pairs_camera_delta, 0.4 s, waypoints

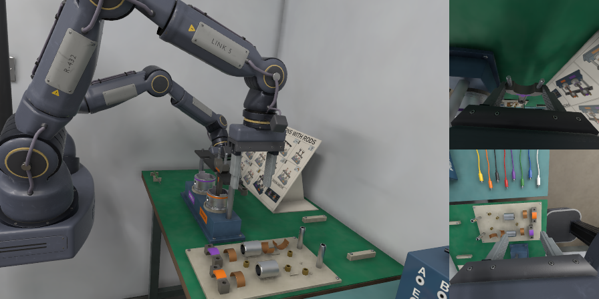R 57 68 702, -10 96 26, -92 1 -40, 68. L 18 106 1251, 23 92 -31, 90 -8 43, 74. Base. Camera 484, 10 -96 -25

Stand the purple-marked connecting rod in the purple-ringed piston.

R: position x=+0 y=+0 z=+0 | L: position x=+10 y=-118 z=-32 rotation rx=+16.8 ry=+18.8 rz=-10.2 grip=-10 | base forward=+0 left=+0 turn_left=+0.0
